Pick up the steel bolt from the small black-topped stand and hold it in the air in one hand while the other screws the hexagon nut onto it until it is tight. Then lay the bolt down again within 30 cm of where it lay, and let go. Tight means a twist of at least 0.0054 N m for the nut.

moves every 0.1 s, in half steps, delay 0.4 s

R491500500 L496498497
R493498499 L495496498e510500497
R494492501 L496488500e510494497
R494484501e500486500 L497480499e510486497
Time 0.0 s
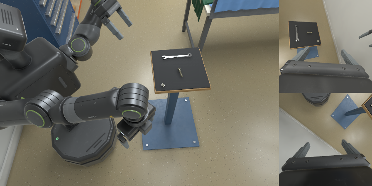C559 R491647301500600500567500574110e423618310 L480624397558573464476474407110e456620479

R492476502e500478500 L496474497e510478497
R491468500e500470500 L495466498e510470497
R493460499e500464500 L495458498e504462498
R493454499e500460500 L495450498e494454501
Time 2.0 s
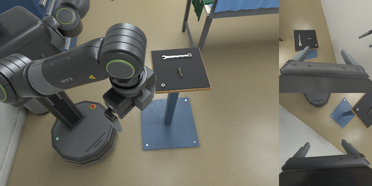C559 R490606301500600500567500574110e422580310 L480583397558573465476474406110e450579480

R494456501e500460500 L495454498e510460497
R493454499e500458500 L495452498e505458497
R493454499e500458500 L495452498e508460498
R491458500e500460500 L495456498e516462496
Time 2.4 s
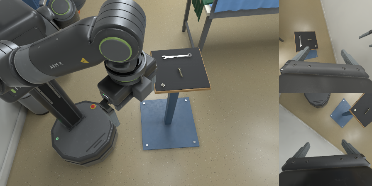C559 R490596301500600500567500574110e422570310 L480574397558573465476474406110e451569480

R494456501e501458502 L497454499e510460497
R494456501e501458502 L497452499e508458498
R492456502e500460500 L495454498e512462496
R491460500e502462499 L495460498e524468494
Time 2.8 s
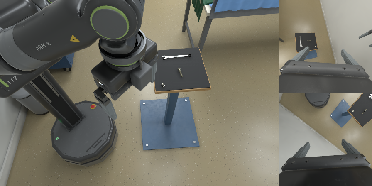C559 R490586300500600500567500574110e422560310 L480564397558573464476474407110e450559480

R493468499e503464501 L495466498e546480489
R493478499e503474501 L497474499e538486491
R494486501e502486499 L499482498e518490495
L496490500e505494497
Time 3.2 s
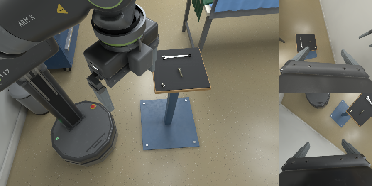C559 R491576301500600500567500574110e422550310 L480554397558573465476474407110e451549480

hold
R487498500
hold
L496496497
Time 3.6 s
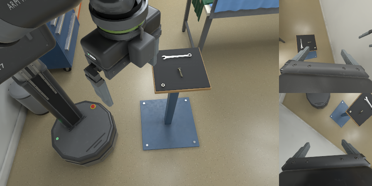C559 R491572301500600500567500574110e423544310 L480550397558573464476474407110e456545479

hold
L496496497
L497496495500504500500
L502496490503510501500
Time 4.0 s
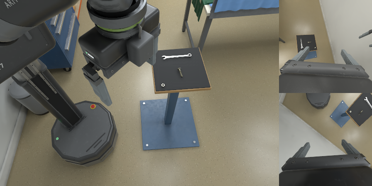C559 R491572301500600500567500574110e423543310 L480549397558573464476474407110e457545479

L509496482504516503500
L515496476505520504500
L519498472505524504500
L523498467505530504500
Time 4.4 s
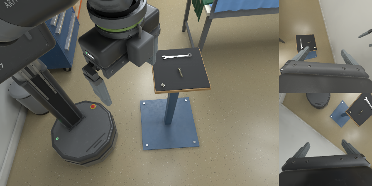C559 R491572300500600500567500574110e423543310 L480549396557573463474474407110e457545479

L530500462504536503500
L538504460502538504500e551522476
L546510458500540504500e550528474
L553516459498540501500e551536473
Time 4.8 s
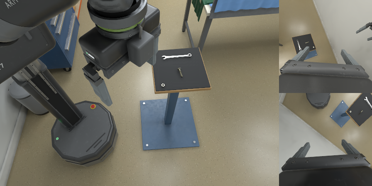C559 R491572300500600500567500574110e423543310 L485549391548577457459476412110e462546476

L560524459496542500500e551544473
L567534460491540500500
L576546464488538499500
L582558471486536496500
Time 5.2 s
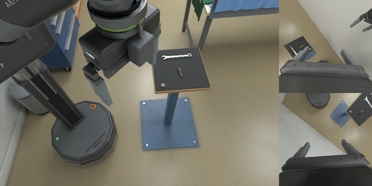C559 R491572300500600500567500574110e423543310 L495552382530579446435475428110e472550471

L585574478486532494500
L587590486485528492500
L588604495484524490500
L584620505483518489500
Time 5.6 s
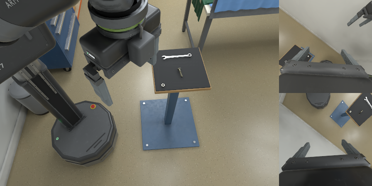C559 R491572300500600500567500574110e423543310 L512561374511575434416471453110e482560466

L578634515485514488500
L569644527488510486500
L557652536492506484500
L545658547496502484500
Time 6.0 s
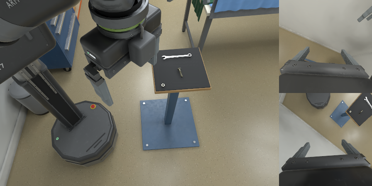C559 R491571300500600500567500574110e423543310 L533583371500565424407471476110e489577462

L531660554499500485500
L517658559502500486500
L506652563503498485500
L495642564504498486500
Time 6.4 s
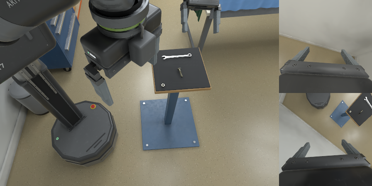C559 R491571300500600500567500574110e423543310 L548616378500558419403479485110e488596461

L485628562508498489500
L479614559509498491500
L474598554507500492500
L474580545508500494500
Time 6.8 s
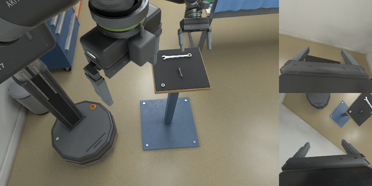C559 R491571300500600500567500574110e423543310 L552651391507559419402490485110e481612463

L478562536507500496500
L483542527505500497500
L487522514
hold
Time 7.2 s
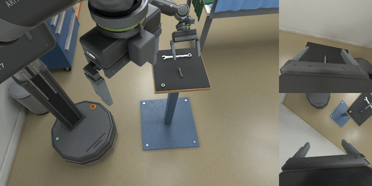C559 R491571300500600500567500574110e423543310 L548676404511562422401497484110e473622465

hold
hold
hold
hold
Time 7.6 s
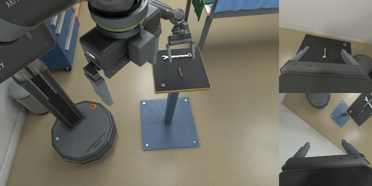C559 R491571300500600500567500574110e423543310 L545685409512564424401499484110e470626465

L494494501
hold
hold
hold
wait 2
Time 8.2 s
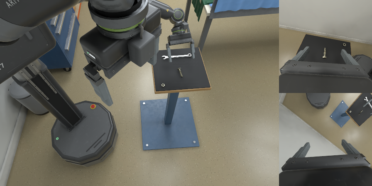C559 R491571300500600500567500574110e423543310 L545684409512564424401499484110e470626466

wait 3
L496500497501500497460
L497506495501500497460
L498516488500500500460
L499528480
L500538475
L501542472502498499460
L501540472501498497460
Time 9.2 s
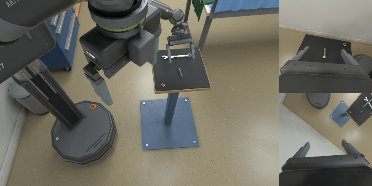C559 R491571300500600500567500574110e423543310 L545685408513564425401500484110e469626466

L501536477499500498463
L501530484500500500500
L498522488
L496516493
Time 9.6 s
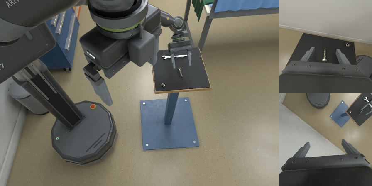C559 R491571300500600500567500574110e423543310 L546693403513564425401500483067e470633458

L496508497
L497502499
hold
hold
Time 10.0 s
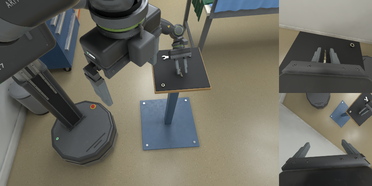C559 R491571300500600500567500574110e423543310 L546701399513564424401500483030e471638452

L497496499500500500470
hold
hold
hold
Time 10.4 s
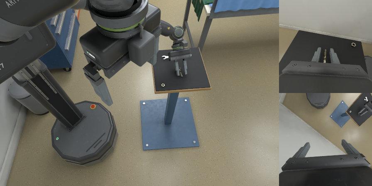C559 R491571300500600500567500574110e423543310 L547703398513564424401500483030e472639450

hold
hold
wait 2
L496498500502500499523
hold
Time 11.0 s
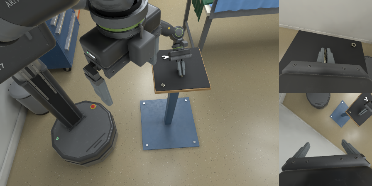C559 R491571300500600500567500574110e423543310 L547703398513564424401500483007e472639450

hold
hold
hold
hold
L496494500
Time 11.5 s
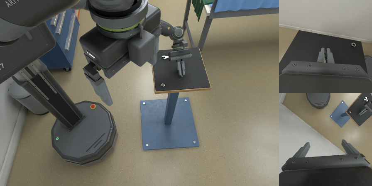C559 R491571300500600500567500574110e423543310 L546702398513565425401501483007e472639450

L496490502
L497480506
L495466512
L492452515
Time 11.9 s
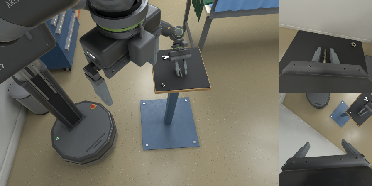C559 R491571300500600500567500574110e423543310 L546703398513565425401500483030e472639450

L491444518
L493446517
L494454514
L496468509
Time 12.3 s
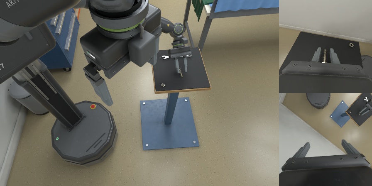C559 R491571300499600500567500574110e423543310 L546697400513565425401501483030e471637454

L497484504
hold
hold
hold
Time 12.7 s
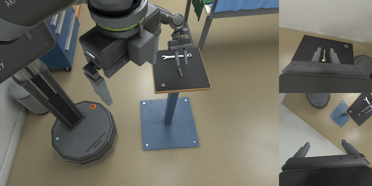C559 R491571301500600500567500574110e423543310 L545687404513565425401501483030e470630462

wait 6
L496498502
hold
hold
L497498499
L497496499
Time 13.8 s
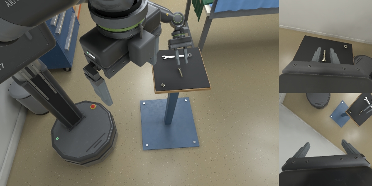C559 R491571300500600500567500574110e423543310 L545686404513565425401501483030e470629463

L496490502
L495480507
L493454517
L493430526
L491418530
L489414531
